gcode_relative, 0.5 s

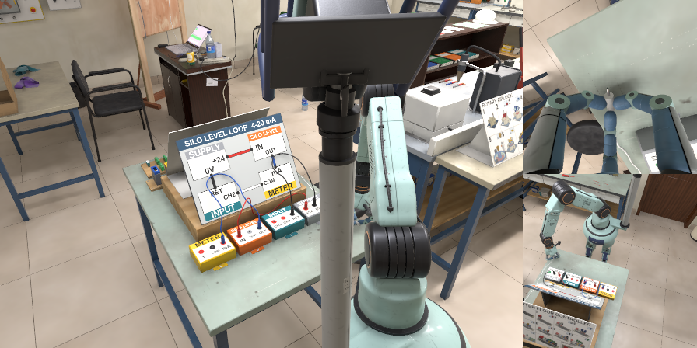R 344 -279 22, -1 1 -100, 79 61 0, 11, tips 0 -13 133, 11 7 133, -12 8 129. Base. Camera -372 534 907, 73 -42 -54, -52 -86 -2

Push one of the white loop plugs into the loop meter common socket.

G91 G1 X-20.1 Y4.6 Z-20.9 A0.2 B-0.2 C-0.8 S10.4
M100 (thumb) 0.0 -3.9 1.8
M100 (index) 3.3 5.2 3.2
